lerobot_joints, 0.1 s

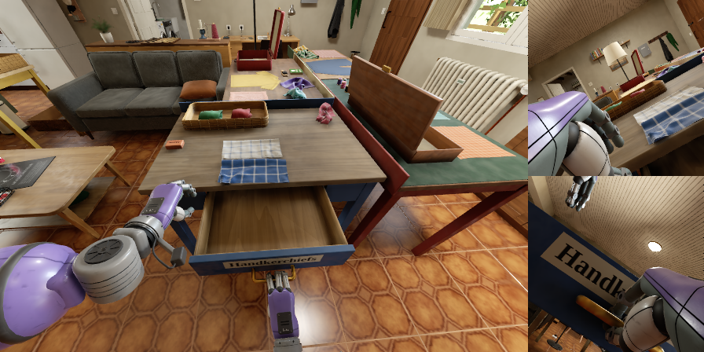R joints 35 27 -90 91 -89 -90 116, 334 -46 682, 84 0 -55, 55 0 84, 0, tips 16 45 123, 24 54 125, 4 49 122, -12 55 120. L joints 81 68 -87 139 -18 -65 99, 480 164 885, 54 -14 -83, -84 0 -55, 26, tips 15 -26 124, 21 -67 126, 4 -68 125, -13 -68 122. Torso joints 383. Base. Head -5 45. Camera 183 -7 1265, 70 -6 -71, -9 -100 0
{"right_j1.pos": 35.0, "right_j2.pos": 26.7, "right_j3.pos": -90.2, "right_j4.pos": 90.6, "right_j5.pos": -88.7, "right_j6.pos": -89.6, "right_j7.pos": 116.2, "right_grip.pos": 0, "right_thumb_x.pos": 16.4, "right_thumb_y.pos": 45.3, "right_thumb_z.pos": 122.7, "right_index_x.pos": 24.3, "right_index_y.pos": 53.7, "right_index_z.pos": 124.5, "right_middle_x.pos": 3.6, "right_middle_y.pos": 49.3, "right_middle_z.pos": 122.2, "right_ring_x.pos": -11.9, "right_ring_y.pos": 54.5, "right_ring_z.pos": 120.0, "left_j1.pos": 80.7, "left_j2.pos": 67.6, "left_j3.pos": -86.9, "left_j4.pos": 139.1, "left_j5.pos": -18.1, "left_j6.pos": -65.4, "left_j7.pos": 99.3, "left_grip.pos": 27, "left_thumb_x.pos": 14.6, "left_thumb_y.pos": -26.5, "left_thumb_z.pos": 124.4, "left_index_x.pos": 21.2, "left_index_y.pos": -67.4, "left_index_z.pos": 125.6, "left_middle_x.pos": 4.0, "left_middle_y.pos": -67.8, "left_middle_z.pos": 124.8, "left_ring_x.pos": -12.7, "left_ring_y.pos": -67.6, "left_ring_z.pos": 121.6, "t1.pos": 383.1, "forward.pos": 0.0, "left.pos": 0.0, "turn_left.pos": 0.0, "pan.pos": -5.0, "tilt.pos": 45.0}

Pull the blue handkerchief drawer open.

{"right_j1.pos": 34.8, "right_j2.pos": 26.9, "right_j3.pos": -90.3, "right_j4.pos": 91.0, "right_j5.pos": -89.0, "right_j6.pos": -89.8, "right_j7.pos": 115.9, "right_grip.pos": 0, "right_thumb_x.pos": 15.4, "right_thumb_y.pos": 43.3, "right_thumb_z.pos": 122.7, "right_index_x.pos": 22.5, "right_index_y.pos": 54.9, "right_index_z.pos": 123.7, "right_middle_x.pos": 3.6, "right_middle_y.pos": 52.3, "right_middle_z.pos": 123.2, "right_ring_x.pos": -11.9, "right_ring_y.pos": 56.7, "right_ring_z.pos": 119.6, "left_j1.pos": 80.7, "left_j2.pos": 67.6, "left_j3.pos": -86.9, "left_j4.pos": 139.1, "left_j5.pos": -18.1, "left_j6.pos": -65.5, "left_j7.pos": 99.3, "left_grip.pos": 27, "left_thumb_x.pos": 15.2, "left_thumb_y.pos": -25.8, "left_thumb_z.pos": 124.4, "left_index_x.pos": 21.2, "left_index_y.pos": -67.4, "left_index_z.pos": 125.6, "left_middle_x.pos": 3.9, "left_middle_y.pos": -68.4, "left_middle_z.pos": 125.1, "left_ring_x.pos": -12.7, "left_ring_y.pos": -67.3, "left_ring_z.pos": 122.0, "t1.pos": 383.1, "forward.pos": 0.0, "left.pos": 0.1, "turn_left.pos": 0.0, "pan.pos": -5.0, "tilt.pos": 45.2}
